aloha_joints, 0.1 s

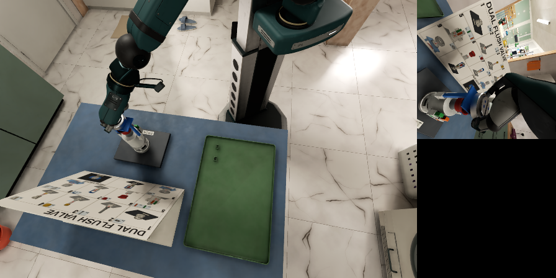R joints 80 42 84 8 -44, 166 -703 1084, -36 -35 -86, 68 -73 1, 34, tips 15 12 124, 15 79 125, 7 44 73. Torso joints 733. Base. Camera 562 -524 1582, -39 10 -91, 41 91 -7
[1.404, 0.727, 1.460, 0.140, -0.764, 0.36, 0.015, 0.012, 0.124, 0.015, 0.079, 0.125, 0.007, 0.044, 0.073, 0.733, 0.000, 0.000, 0.000]

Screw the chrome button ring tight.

[1.424, 0.775, 1.317, 0.355, -0.398, 0.20, 0.015, 0.016, 0.124, 0.015, 0.073, 0.125, 0.007, 0.044, 0.070, 0.733, 0.000, 0.000, 0.000]
